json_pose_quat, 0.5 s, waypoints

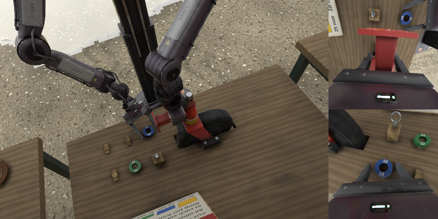R 379 -148 746, 70 21 -68, 28 -96 0, 70. L 478 -38 906, 1 2 -100, -100 6 -1, 61. Base. Camera 858 -140 1614, -53 10 -84, 38 92 -13
{"right": {"position": [0.379, -0.148, 0.746], "rotation": [0.057, -0.907, -0.131, -0.397], "gripper": 0.070}, "left": {"position": [0.478, -0.038, 0.906], "rotation": [0.011, -0.686, 0.728, 0.005], "gripper": 0.061}, "base": [0.000, 0.000, 0.000]}

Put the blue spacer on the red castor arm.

{"right": {"position": [0.379, -0.148, 0.743], "rotation": [0.059, -0.908, -0.128, -0.394], "gripper": 0.040}, "left": {"position": [0.477, -0.038, 0.905], "rotation": [0.010, -0.687, 0.727, 0.005], "gripper": 0.072}, "base": [0.001, 0.000, 0.001]}
